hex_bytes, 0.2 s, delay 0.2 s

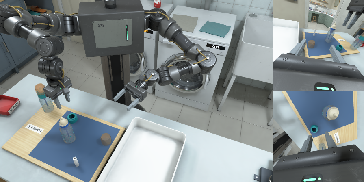R -343 726 681, 0 100 0, -56 -1 -83, 43. L -74 771 717, -68 17 -71, -73 0 69, 82. Base. Camera 920, -1 69 72, 100 1 0

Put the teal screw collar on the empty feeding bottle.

7B87A6A418067FD6FB66A800800800800800800412800800800
